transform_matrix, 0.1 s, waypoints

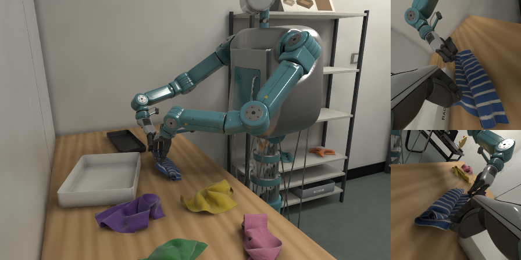R 503 -181 65, 1 1 -100, -4 100 1, 0, tips 14 44 122, 19 56 125, 4 52 123. L 503 0 76, 8 0 -100, -25 97 -2, 0, tips 10 -44 122, 19 -47 123, 3 -53 125. Base. Camera 800 1097 532, -36 -89 -29, -92 38 -2
right matrix: -0.999 -0.043 0.014 0.503 -0.043 0.999 0.007 -0.181 -0.015 0.006 -1.000 0.065; gripper: 0.000; thumb: 0.014 0.044 0.122; index: 0.019 0.056 0.125; middle: 0.004 0.052 0.123
left matrix: -0.964 -0.254 0.077 0.503 -0.255 0.967 -0.001 0.000 -0.074 -0.020 -0.997 0.076; gripper: 0.000; thumb: 0.010 -0.044 0.122; index: 0.019 -0.047 0.123; middle: 0.003 -0.053 0.125
base: 0.000 0.000 0.000

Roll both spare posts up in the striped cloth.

right matrix: -0.996 -0.007 0.090 0.494 -0.006 1.000 0.008 -0.181 -0.090 0.007 -0.996 0.075; thumb: 0.018 0.060 0.114; index: 0.019 0.040 0.118; middle: 0.005 0.050 0.122
left matrix: -0.966 -0.229 0.121 0.494 -0.230 0.973 0.004 0.000 -0.118 -0.024 -0.993 0.085; thumb: 0.018 -0.065 0.113; index: 0.020 -0.036 0.118; middle: 0.004 -0.046 0.121
